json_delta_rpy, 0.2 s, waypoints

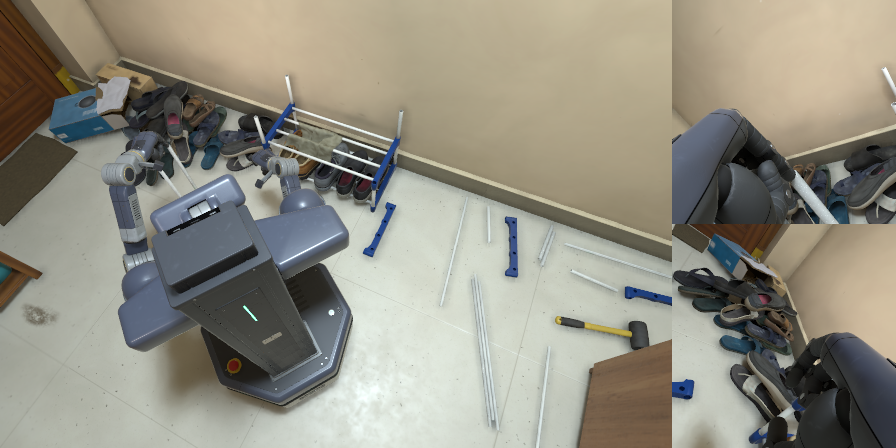R 538 -200 348, 33 10 -94, 90 27 34, 18, tips 17 24 107, 17 70 108, 6 43 74, -10 41 66, -21 39 59. L 608 67 575, 37 -32 -87, -75 45 -49, 0, tips 21 -44 80, 16 -56 127, 6 -43 74, -10 -41 66, -22 -38 60. Base. Camera -448 -77 1586, 44 -19 -88, -48 -88 -5

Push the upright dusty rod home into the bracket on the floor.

{"right": {"position": {"x": 0.7, "y": 0.0, "z": -1.2}, "rotation": {"roll": 0.0, "pitch": 0.1, "yaw": 0.0}, "thumb": {"thumb_x": 0.0, "thumb_y": -0.1, "thumb_z": 0.0}, "index": {"index_x": -0.3, "index_y": 0.4, "index_z": -0.1}, "middle": {"middle_x": 0.0, "middle_y": 0.4, "middle_z": -0.6}, "ring": {"ring_x": 0.0, "ring_y": 0.2, "ring_z": -0.1}, "little": {"little_x": -0.3, "little_y": 0.7, "little_z": -0.8}}, "left": {"position": {"x": 0.7, "y": -1.6, "z": -22.5}, "rotation": {"roll": 1.3, "pitch": 2.8, "yaw": -0.1}, "thumb": {"thumb_x": 0.4, "thumb_y": -0.3, "thumb_z": 0.2}, "index": {"index_x": 3.5, "index_y": 19.5, "index_z": -7.0}, "middle": {"middle_x": 0.0, "middle_y": 0.2, "middle_z": 0.8}, "ring": {"ring_x": 0.0, "ring_y": 0.0, "ring_z": -0.1}, "little": {"little_x": 0.9, "little_y": -0.4, "little_z": 0.6}}, "base": {"forward": 0.1, "left": 0.0, "turn_left": 0.0}}
